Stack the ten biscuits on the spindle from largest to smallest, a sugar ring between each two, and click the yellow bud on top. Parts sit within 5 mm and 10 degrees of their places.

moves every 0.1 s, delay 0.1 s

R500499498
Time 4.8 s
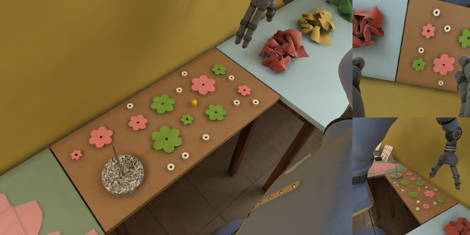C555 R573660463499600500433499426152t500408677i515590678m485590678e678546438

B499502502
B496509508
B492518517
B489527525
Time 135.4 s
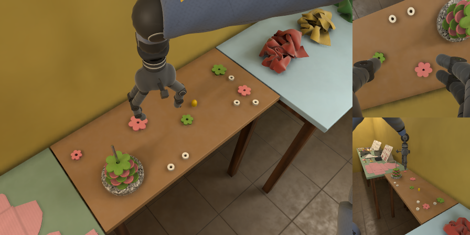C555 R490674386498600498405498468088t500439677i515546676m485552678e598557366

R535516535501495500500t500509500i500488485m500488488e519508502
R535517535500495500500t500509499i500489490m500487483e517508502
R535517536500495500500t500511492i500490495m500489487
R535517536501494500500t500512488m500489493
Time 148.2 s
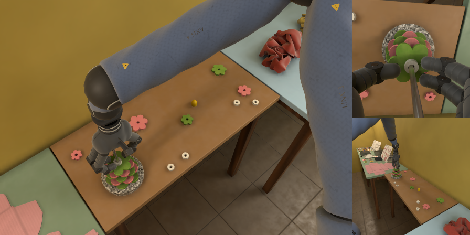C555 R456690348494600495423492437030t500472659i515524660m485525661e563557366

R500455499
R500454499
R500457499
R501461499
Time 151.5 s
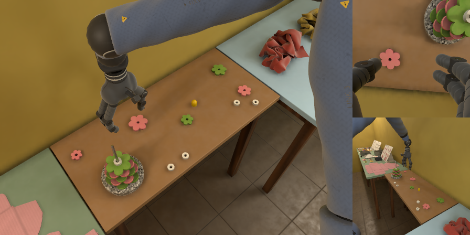C555 R461688386499600497428497431085t500440677i515548678m485548678e563557366

R504537530502498499500t500509500i500496500m500497500
R504537528502498499500t500510500
R503538524502498500500t500501500i500498500m500498500
R503535519t500504499i500495499m500494499
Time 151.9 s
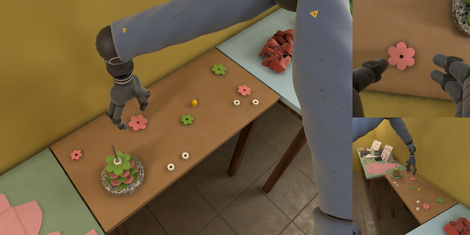C555 R462705399501600499430500429072t500451677i515545678m485545678e556565370

R502528510t500501500i500499500m500499500
R501518503t500506500i500496500m500497500
R501508499t500503500i500502500m500502500
hold
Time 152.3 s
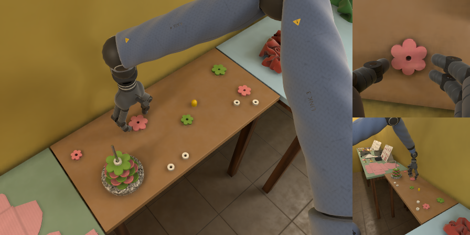C555 R463714402500600500430500429066t500454677i515542678m485542678e555571373

Ri500502500m500502500
hold
Rt500504500i500496500m500496500
R504502498t500512500i500488500m500488500
R507504497500499500500
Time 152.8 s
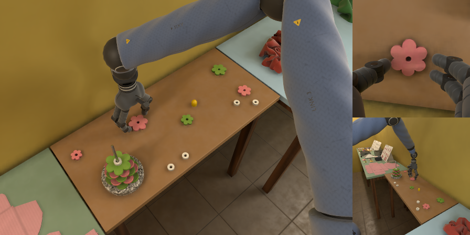C555 R463714402500600500430500429064t500456676i515543678m485543678e555571373

R506503498t500512500i500488500m500488500
Rt500512500i500488500m500488500
Rt500503500i500498500m500498500
Rt500507498i500496499m500496499
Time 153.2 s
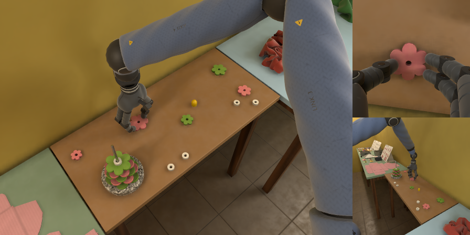C555 R464716402500600500431500428041t500467677i515530678m485530678e556571374

R501500499t500511496i500494498m500493498
Rt500512496i500493498m500492498
R501499499
hold
R501498499
R501496498
